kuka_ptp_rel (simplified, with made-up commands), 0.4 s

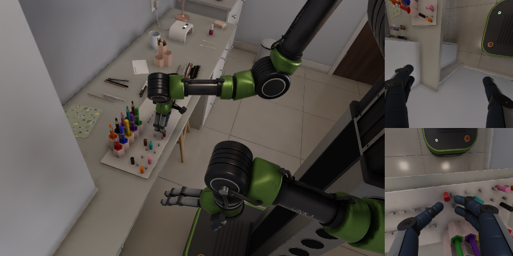R joints -19 5 80 -31 -96 -71, 467 -129 64, 0 12 -99, 0 99 12, 20, tips 0 -19 145, 12 18 147, -12 18 146. L joints 1 -42 140 0 -110 0, 246 222 206, 47 0 -88, -88 0 -47, 126, tips 0 75 145, 12 -74 147, -12 -74 147. Torso joints 740. Base. Camera 230 463 785, 13 -65 -75, -95 -31 11

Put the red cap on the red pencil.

R: PTP_REL {A1 0.10, A2 0.48, A3 -3.98, A4 0.13, A5 3.04, A6 1.72}
R: GRIP(20.1)
